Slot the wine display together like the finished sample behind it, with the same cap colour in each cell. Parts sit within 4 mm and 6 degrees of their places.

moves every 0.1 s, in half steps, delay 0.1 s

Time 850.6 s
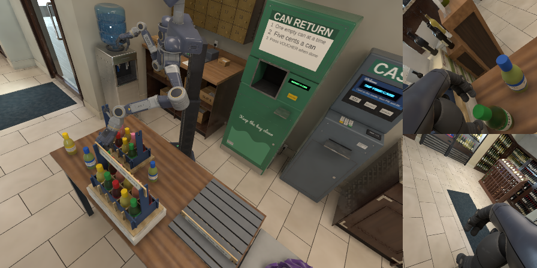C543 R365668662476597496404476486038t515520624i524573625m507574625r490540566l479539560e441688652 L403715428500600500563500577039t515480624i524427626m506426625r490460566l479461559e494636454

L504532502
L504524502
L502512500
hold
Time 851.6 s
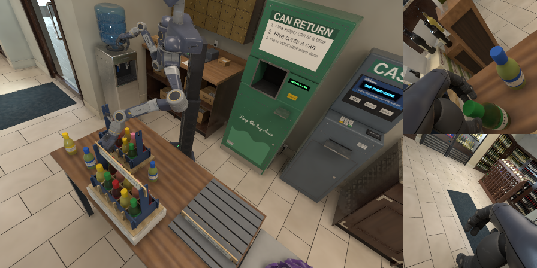C543 R365668662476597496404476486038t515520624i524573625m507574625r490540566l479539560e441688652 L403722429500600500563500577030t515476624i524432626m506430625r490460566l479461559e493640454

Li500506500m500505500
Lt500496500i500506500m500505500
Lt500499500i500506500m500505500
Lt500501500i499501500m500505500
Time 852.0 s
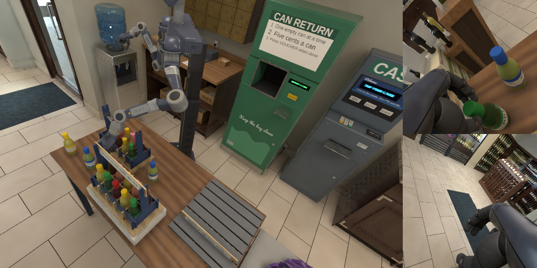C543 R365668662476597496404476486038t515520624i524573625m507574625r490540566l479539560e441688652 L403722429500600500563500577022t515474624i524437626m506436626r490460566l479461559e493640454

Lt500495499i499504499m500502499
L504500502t501485497i498506498m500504498r500500498l500500498
L504498502t502478494i499510496m500506496r500500497l501500497
L502490502t502484496i499508497m500506497
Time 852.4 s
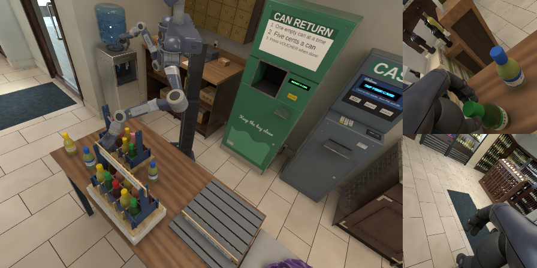C543 R365668662476597496404476486038t515520624i524573625m507574625r490540566l479539560e441688652 L403722429500600500564500577020t515473624i524439626m506437625r490460565l478461558e493640455

L502478500r500500497l501499497
L502462500t502483495i498509497m499508497r500500497
L502448502t502482495i498510497l500500498e505468492
L502436502t502480493i498511496m499509496r500500497l500500498e505456490
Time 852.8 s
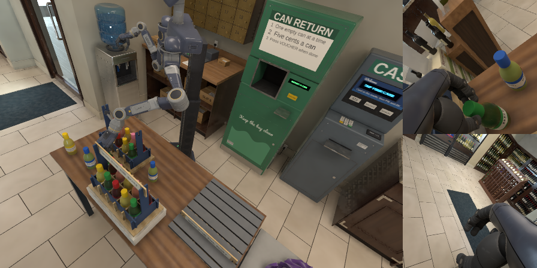C543 R365668661476597496404476486038t515520624i524573625m507574625r490540566l479539560e441688652 L403717428500600500563500577019t515472624i524439626m506437625r490460561l479460555e494638454

L502438502t502479493l500500498e505464494
L502452502r500499497l500499498e502472496
L502470502t502480494l500499498e500478496
hold
